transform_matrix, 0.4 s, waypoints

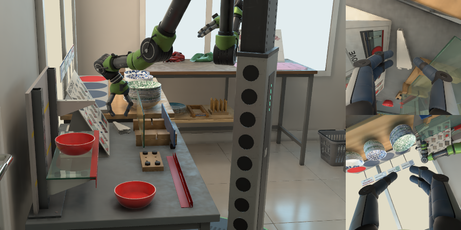R 275 -432 365, 64 55 -53, -46 83 31, 25, tips 0 -22 145, 12 21 146, -12 20 146. L 496 47 31, -10 23 -97, -75 -65 -7, 42, tips 0 30 145, 12 -29 147, -12 -29 147. Base. Camera -472 1778 591, 36 -89 -28, -92 -38 2
right matrix: -0.615 -0.462 0.639 0.275 -0.050 0.832 0.553 -0.432 -0.787 0.307 -0.535 0.365; gripper: 0.025; thumb: 0.000 -0.022 0.145; index: 0.012 0.021 0.146; middle: -0.012 0.020 0.146
left matrix: 0.649 -0.754 -0.101 0.496 -0.723 -0.653 0.226 0.047 -0.237 -0.074 -0.969 0.031; gripper: 0.042; thumb: 0.000 0.030 0.145; index: 0.012 -0.029 0.147; middle: -0.012 -0.029 0.147
base: 0.000 0.000 0.000

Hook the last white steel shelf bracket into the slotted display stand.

right matrix: -0.614 -0.462 0.640 0.274 -0.051 0.832 0.552 -0.431 -0.787 0.307 -0.535 0.365
left matrix: 0.647 -0.751 -0.130 0.482 -0.717 -0.658 0.231 0.064 -0.259 -0.056 -0.964 0.008; middle: -0.012 -0.029 0.146
base: 0.000 0.000 -0.001
